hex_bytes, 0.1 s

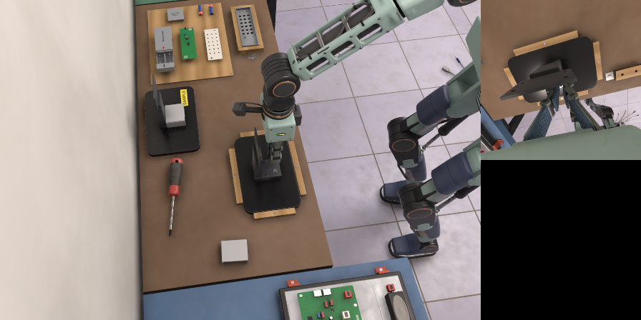R 63 942 598, 0 100 1, -13 -1 99, 10. Base. Camera 1809, -2 85 52, 100 2 0

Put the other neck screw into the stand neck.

80080080C800800800FFF800800800
